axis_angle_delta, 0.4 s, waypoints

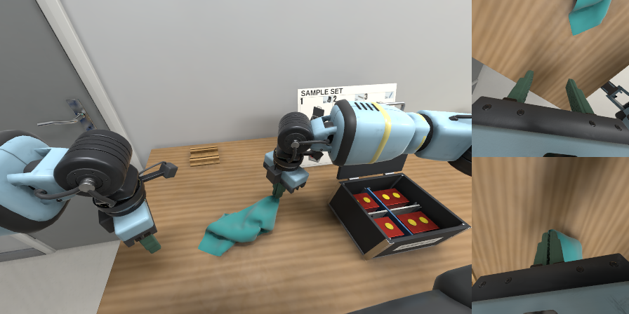R 472 -195 77, 0 1 -100, -94 -33 0, 2. L 396 136 117, 0 0 -100, -91 -40 0, 60. Base. Head -11 41. Camera 196 -16 481, 74 -14 -66, -19 -98 0

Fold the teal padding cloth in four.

right position: 0.1 -0.5 -0.3; rotation: 0.00 -0.22 -0.98 0.7; gripper: 0.0
left position: -0.1 -8.6 -1.8; rotation: -0.04 -0.05 -1.00 5.2
base: 0.0 0.0 0.0
head: 0.1 0.1
